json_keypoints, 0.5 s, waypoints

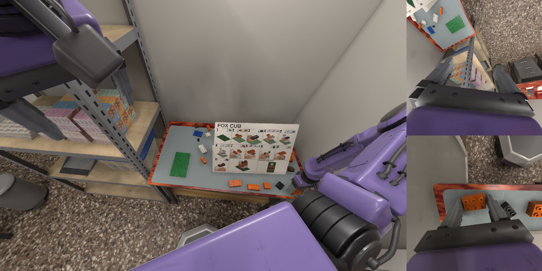R 168 -562 21, -13 3 -99, 25 97 0, 57. L 328 78 621, 26 14 -96, -45 89 1, 94. Base. Camera 122 -26 757, 59 -21 -78, -34 -94 0
{"right": {"points": [183.5, -565.3, 140.2, 158.1, -599.0, 21.5, 177.0, -524.3, 21.2]}, "left": {"points": [296.9, 61.1, 735.6, 302.1, 129.0, 621.5, 353.8, 27.4, 620.3]}, "base": [0.0, 0.0, 0.000]}

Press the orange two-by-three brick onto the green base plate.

{"right": {"points": [184.3, -565.2, 140.4, 161.5, -589.0, 21.6, 175.4, -534.2, 21.4]}, "left": {"points": [297.7, 61.1, 735.0, 302.5, 129.4, 621.1, 354.2, 27.8, 619.5]}, "base": [0.2, 0.0, 0.000]}
